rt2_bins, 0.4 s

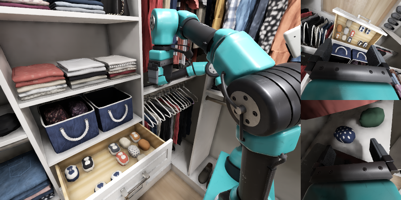R 733 -383 1253, 24 -92 -31, -97 -20 -16, 94. L 417 165 1410, 0 0 -100, 0 100 0, 94. Camera 133 618 1572, 53 -72 -45, -80 -60 0

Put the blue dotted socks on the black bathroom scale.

0 136 119 126 137 141 133 0 128 128 128 128 128 128 0
